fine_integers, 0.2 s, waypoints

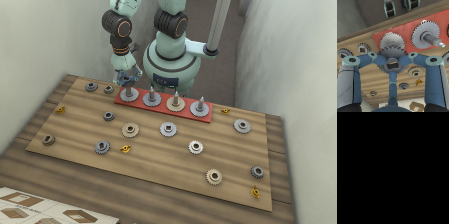R 253 -120 126, 1 -1 -100, 73 69 0, 29, tips 0 -23 132, 20 11 132, -18 11 131. Base. Camera 805 176 730, -58 -11 -81, -24 97 3
25323,-12045,12565,12395,28710,-33,2884,0,-2325,13175,1983,1119,13160,-1838,1066,13145,0,0,0

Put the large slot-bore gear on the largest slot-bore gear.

25313,-12034,12629,12440,28766,-50,1433,0,-899,12306,-14,1,11724,37,25,11726,-14,-19,0
